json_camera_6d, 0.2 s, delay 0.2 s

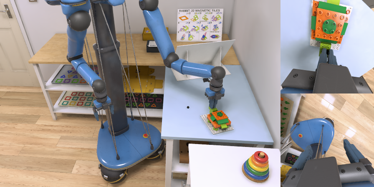R -222 134 1469, 5 80 60, -83 37 -42, 94. L 422 71 1375, 5 80 60, -97 19 -17, 8. Base. Camera 1756, -5 -80 -60
{"right": {"position": [-0.222, 0.134, 1.469], "rotation": [0.555, 0.480, -0.680, -0.830, 0.369, -0.418], "gripper": 0.094}, "left": {"position": [0.422, 0.071, 1.375], "rotation": [0.248, 0.575, -0.779, -0.967, 0.191, -0.167], "gripper": 0.008}, "base": [0.000, 0.000, 0.000]}

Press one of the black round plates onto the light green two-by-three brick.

{"right": {"position": [-0.221, 0.134, 1.469], "rotation": [0.555, 0.480, -0.679, -0.830, 0.368, -0.418], "gripper": 0.094}, "left": {"position": [0.422, 0.071, 1.375], "rotation": [0.248, 0.576, -0.779, -0.967, 0.191, -0.167], "gripper": 0.023}, "base": [0.000, 0.000, 0.000]}
